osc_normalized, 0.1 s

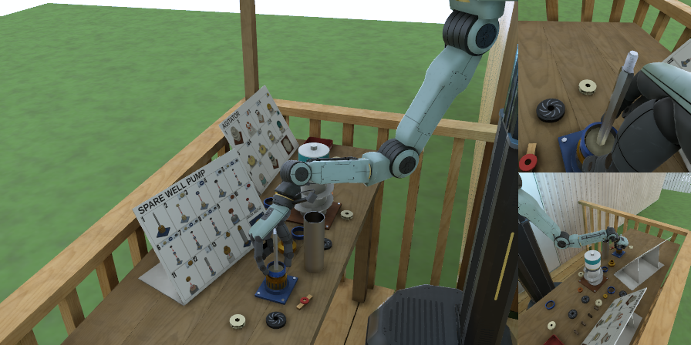R 539 484 83, -25 30 -92, 76 65 0, 30, tips 20 21 149, 20 88 150, 8 54 76, -14 51 67. Base. Camera 261 1517 994, 25 -83 -50, -96 -26 -4

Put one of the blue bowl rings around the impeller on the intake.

[-0.001, 0.004, -0.013, 0.000, 0.000, 0.000, 0.74, 0.000, 0.000, 0.000, 0.000, 0.000, 0.000, 0.000, 0.000, 0.000, 0.000, 0.000, 0.000, 0.000, 0.000, 0.000]
